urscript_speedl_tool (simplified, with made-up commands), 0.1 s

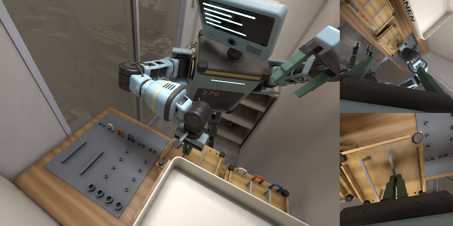R 123 553 350, 0 100 0, -87 0 50, 6. L 323 198 332, -43 90 -1, -89 -42 -17, 110. Base. Camera 780, 7 70 71, 100 -10 0

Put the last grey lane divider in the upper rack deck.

right: speedl(in_tool([-0.001, 0.000, 0.012, 0.00, 0.00, 0.00]), a=5)
right: rq_move(255)
left: speedl(in_tool([0.000, 0.000, 0.000, 0.00, 0.00, 0.00]), a=5)
left: rq_move(0)
set_base([0.000, 0.000, 0.00])
